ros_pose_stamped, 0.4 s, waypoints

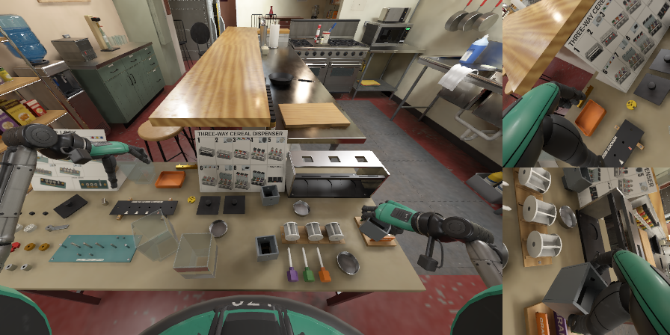R 353 -436 937, 24 -25 -94, 72 69 0, 59, tips 16 10 124, 23 84 125, 7 84 125, -11 42 56, -22 42 51. L 454 386 1091, 1 1 -100, -90 43 0, 96, tips 15 12 123, 21 -106 124, 4 -106 125, -13 -107 122, -28 -104 102. Base. Head 0 45. Camera 84 0 1483, 70 0 -71, 0 -100 0
right_pose: {position: {x: 0.3529, y: -0.4358, z: 0.9370}, orientation: {x: 0.388, y: 0.905, z: -0.067, w: 0.161}}
right_gripper: {position: 0.0591}
right_thumb: {thumb_x: 0.0156, thumb_y: 0.0099, thumb_z: 0.1244}
right_index: {index_x: 0.0235, index_y: 0.0842, index_z: 0.1253}
right_middle: {middle_x: 0.0066, middle_y: 0.0839, middle_z: 0.1250}
right_ring: {ring_x: -0.0105, ring_y: 0.0424, ring_z: 0.0559}
right_little: {little_x: -0.0220, little_y: 0.0419, little_z: 0.0510}
left_pose: {position: {x: 0.4544, y: 0.3864, z: 1.0911}, orientation: {x: -0.532, y: 0.847, z: 0.001, w: 0.005}}
left_gripper: {position: 0.0960}
left_thumb: {thumb_x: 0.0151, thumb_y: 0.0120, thumb_z: 0.1231}
left_index: {index_x: 0.0211, index_y: -0.1057, index_z: 0.1242}
left_middle: {middle_x: 0.0040, middle_y: -0.1062, middle_z: 0.1253}
left_ring: {ring_x: -0.0125, ring_y: -0.1069, ring_z: 0.1216}
left_little: {little_x: -0.0281, little_y: -0.1044, little_z: 0.1022}
base: {forward: 0.0000, left: 0.0000, turn_left: 0.000}
head: {pan: -0.001, tilt: 0.784}

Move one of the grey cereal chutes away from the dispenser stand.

right_pose: {position: {x: 0.2624, y: -0.4925, z: 0.9205}, orientation: {x: 0.569, y: 0.803, z: -0.102, w: 0.144}}
right_gripper: {position: 0.0441}
right_thumb: {thumb_x: 0.0162, thumb_y: 0.0259, thumb_z: 0.1227}
right_index: {index_x: 0.0234, index_y: 0.0769, index_z: 0.1246}
right_middle: {middle_x: 0.0064, middle_y: 0.0755, middle_z: 0.1235}
right_ring: {ring_x: -0.0107, ring_y: 0.0426, ring_z: 0.0555}
right_little: {little_x: -0.0214, little_y: 0.0410, little_z: 0.0517}
left_pose: {position: {x: 0.4543, y: 0.3865, z: 1.0912}, orientation: {x: -0.532, y: 0.847, z: 0.001, w: 0.005}}
base: {forward: -0.0001, left: 0.0000, turn_left: 0.000}
head: {pan: -0.002, tilt: 0.783}
